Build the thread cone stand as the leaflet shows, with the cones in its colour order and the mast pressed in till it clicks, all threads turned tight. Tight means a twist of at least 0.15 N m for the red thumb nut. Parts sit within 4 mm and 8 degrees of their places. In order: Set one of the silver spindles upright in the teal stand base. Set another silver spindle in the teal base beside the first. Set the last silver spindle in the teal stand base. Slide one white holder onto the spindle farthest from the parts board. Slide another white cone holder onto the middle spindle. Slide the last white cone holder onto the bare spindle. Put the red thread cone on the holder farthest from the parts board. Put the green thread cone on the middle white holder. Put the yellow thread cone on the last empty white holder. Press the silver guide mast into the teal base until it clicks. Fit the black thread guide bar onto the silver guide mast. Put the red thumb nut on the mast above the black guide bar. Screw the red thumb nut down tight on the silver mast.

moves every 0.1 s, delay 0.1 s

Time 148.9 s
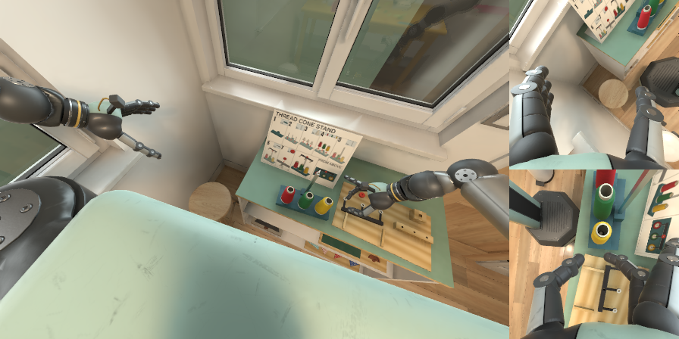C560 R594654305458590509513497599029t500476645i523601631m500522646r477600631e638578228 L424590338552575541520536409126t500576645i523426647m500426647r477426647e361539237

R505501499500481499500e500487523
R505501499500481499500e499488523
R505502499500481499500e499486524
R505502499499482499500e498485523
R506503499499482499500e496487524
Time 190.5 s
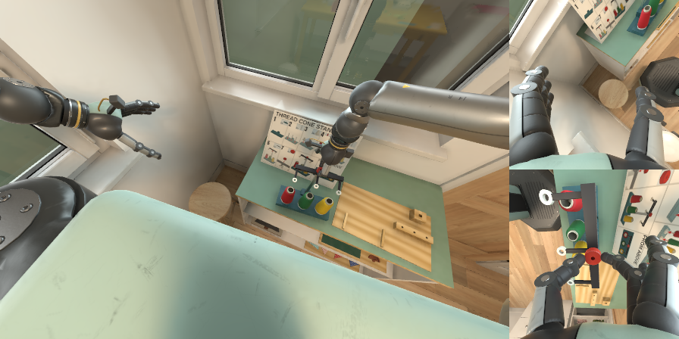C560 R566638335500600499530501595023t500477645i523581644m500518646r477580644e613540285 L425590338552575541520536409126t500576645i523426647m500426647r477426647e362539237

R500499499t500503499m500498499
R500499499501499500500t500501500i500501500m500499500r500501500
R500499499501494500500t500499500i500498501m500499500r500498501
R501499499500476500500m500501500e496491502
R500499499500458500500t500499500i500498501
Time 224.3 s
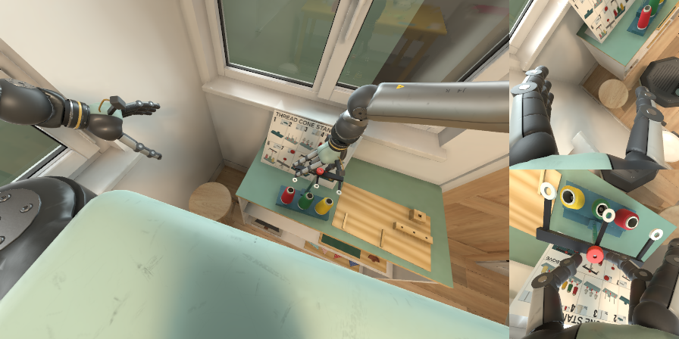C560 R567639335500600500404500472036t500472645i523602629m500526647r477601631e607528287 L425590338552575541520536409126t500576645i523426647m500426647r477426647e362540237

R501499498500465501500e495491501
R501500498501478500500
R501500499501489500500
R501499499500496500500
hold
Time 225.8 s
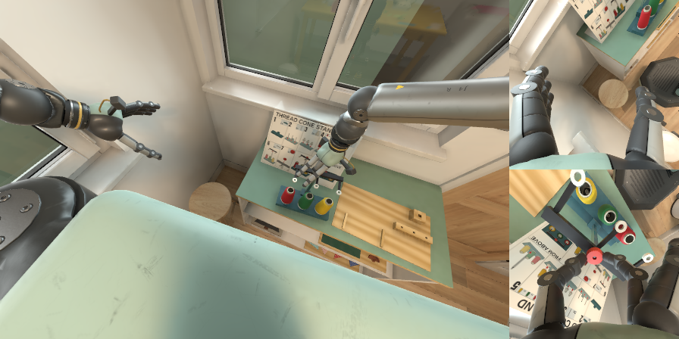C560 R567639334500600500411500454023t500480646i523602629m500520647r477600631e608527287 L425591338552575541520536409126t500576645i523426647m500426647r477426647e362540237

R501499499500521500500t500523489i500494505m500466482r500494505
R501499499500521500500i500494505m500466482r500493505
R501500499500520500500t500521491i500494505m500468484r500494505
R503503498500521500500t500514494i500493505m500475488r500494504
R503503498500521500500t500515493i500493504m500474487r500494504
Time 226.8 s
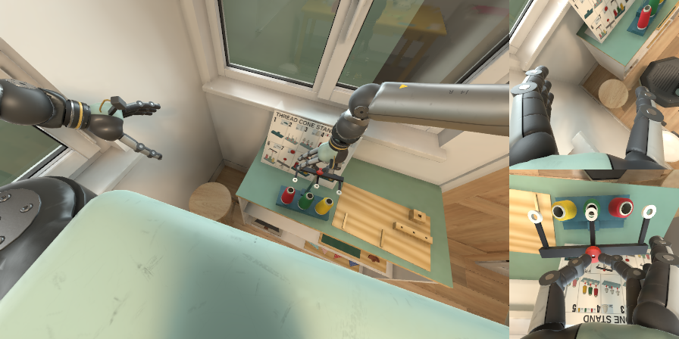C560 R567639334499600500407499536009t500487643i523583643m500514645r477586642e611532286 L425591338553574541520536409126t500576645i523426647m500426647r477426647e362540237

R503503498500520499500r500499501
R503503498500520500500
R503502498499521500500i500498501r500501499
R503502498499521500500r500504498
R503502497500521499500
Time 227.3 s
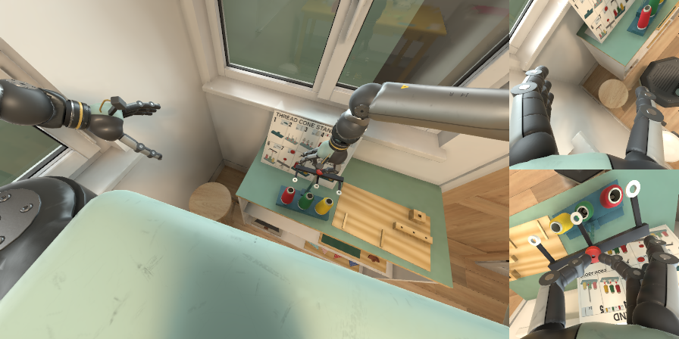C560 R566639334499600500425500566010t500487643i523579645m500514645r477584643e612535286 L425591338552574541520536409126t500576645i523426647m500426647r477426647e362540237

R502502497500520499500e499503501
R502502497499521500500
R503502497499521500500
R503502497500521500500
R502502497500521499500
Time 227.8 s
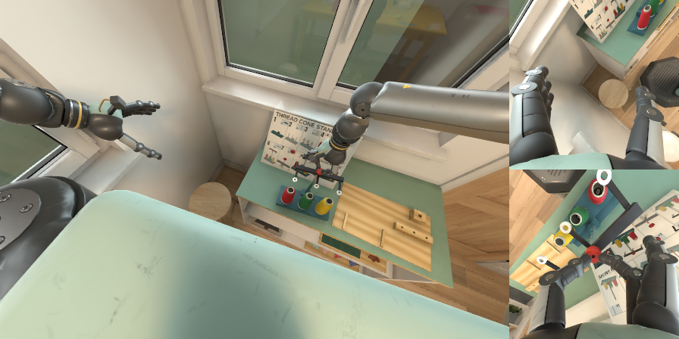C560 R567638334499600500456499590010t500487643i523578645m500514645r477587642e613537285 L425590338552574541520536409126t500576645i523426647m500426647r477426647e362540237

R502502497499521499500
R502502497499521500500
R502502497499521500500e501504500
R502502497499521500500
R502502497499521500500
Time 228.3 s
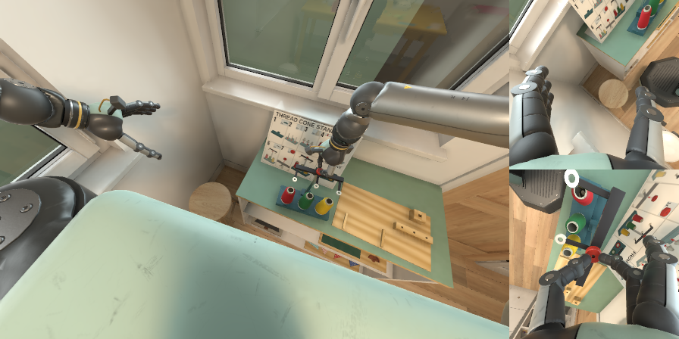C560 R566638334500600500495500600010t500486643i523578645m500514645r477587642e614539285 L425590338552574541520536409126t500576645i523426647m500426647r477426647e362539237

R502502497500521500500
R502502497500519500500
R502502497499512500500
hold
R501499499500499500500
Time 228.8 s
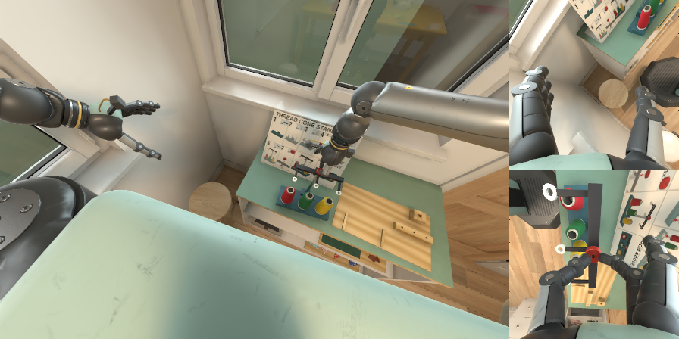C560 R567638334500600500525500597010t500486643i523578645m500514645r477587642e614541285 L425590338552574541520536409126t500576645i523426647m500426647r477426647e362540237

hold
hold
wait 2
R501500498500501500500r500503498
Rt500510495i500505497m500481490r500504497e499494501
R501499498t500494500i500514492m500501498r500511492
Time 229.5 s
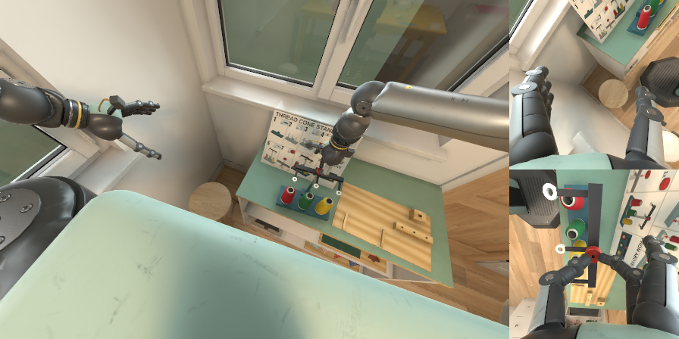C560 R567638334500600500523500597010t500486643i523578645m500514645r477587641e614541285 L425590338552574541520536409126t500576645i523426647m500426647r477426647e362540237

R501497498500500500500t500481502i500519489m500517502e496492502
R500491498t500478502m500521502e500490499
R500484497t500479502i500513490m500519503r500504497e501490498
R500480488t500490501m500509501r500504496e505488494
R499479476t500497500i500504496r500504496e510481488
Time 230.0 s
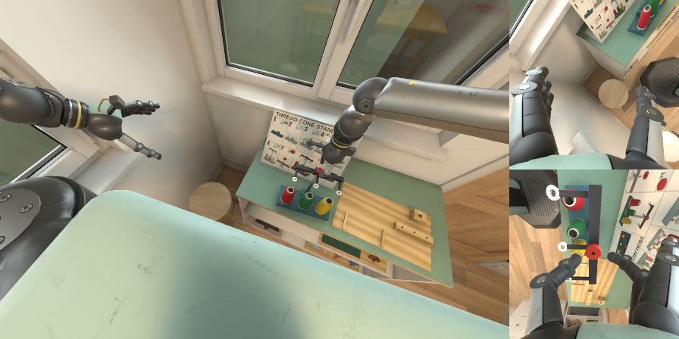C560 R566635334500600501524500597045t500468645i523598633m500531647r477597634e614536284 L425590338552575541520536409126t500576645i523426647m500426647r477426647e362540237

R498486461i500504496e513481484
R498494452e516490482
R497498452i500504496e515498484
R498498459500500500500e513500486
R498498469e510508490
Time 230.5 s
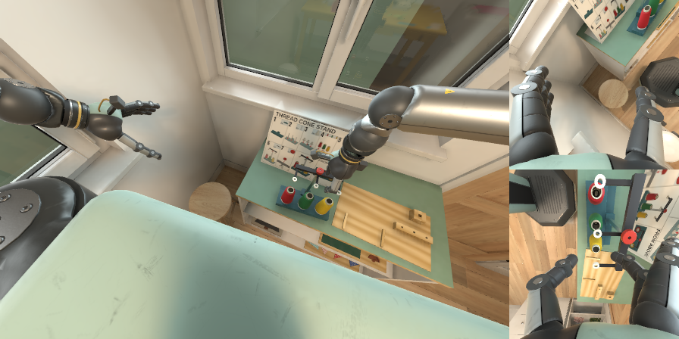C560 R565629314499600501524499597051t500465645i523599633m500533647r477597634e621530276 L425590338553574541520536409126t500576645i523426647m500426647r477426647e362540237

R498499479e514536492
R501500488i500504496e509537495
Re503517498
hold
hold
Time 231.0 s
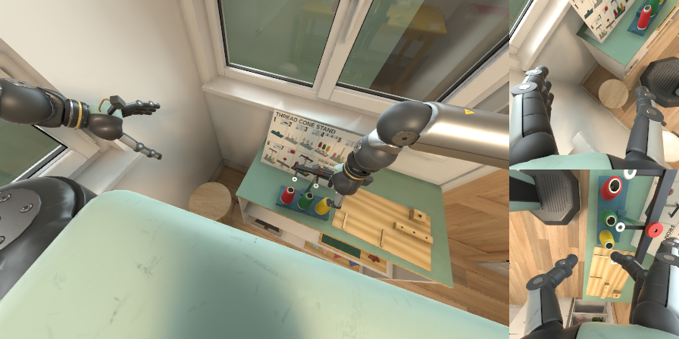C560 R564629304499600501524499597051t500465645i523598633m500533647r477596634e626541272 L424590338552575541520536409126t500576645i523426647m500426647r477426647e361540237

Ri500504496
hold
hold
hold
Ri500504496
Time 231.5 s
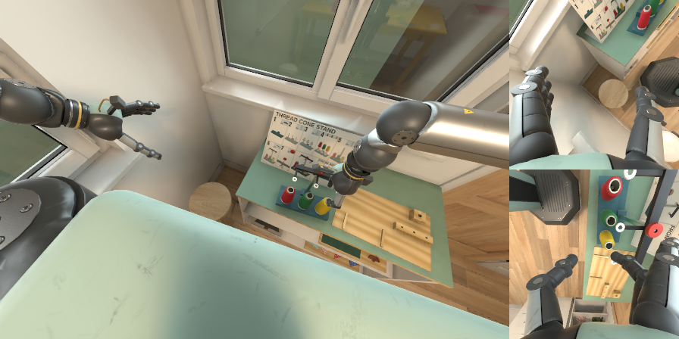C560 R564628304499600501524499597051t500465645i523598633m500533647r477596634e627541272 L425590338552574541520536409126t500576645i523426647m500426647r477426647e362540237

hold
hold
hold
Ri500504496
hold
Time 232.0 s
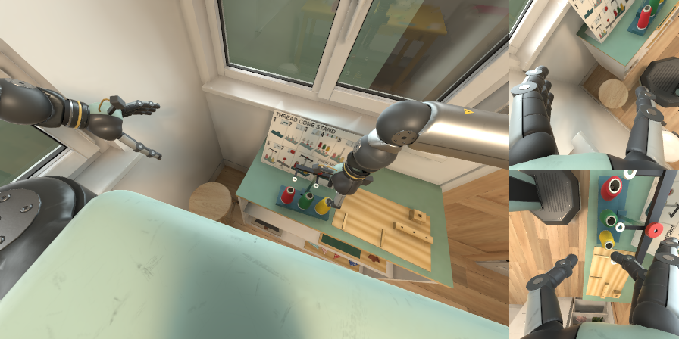C560 R564628304499600501524500597051t500465645i523598634m500533647r477596634e627541272 L425590338552574541520536409126t500576645i523426647m500426647r477426647e362540237

hold
hold
hold
Ri500504496
hold
hold
hold
Ri500504497
hold
hold
Ri500504496
hold
Ri500504497
done
